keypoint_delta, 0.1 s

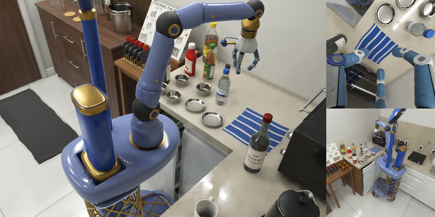R 336 649 1043, 1 100 4, 53 -4 85, 52, tips 0 -34 147, 30 17 147, -29 17 146. Base. Camera 1480, 0 65 76, 100 -1 0

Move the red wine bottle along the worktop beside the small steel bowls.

R513500450498499492502501500t500500500i500500500m499500500 B500500500
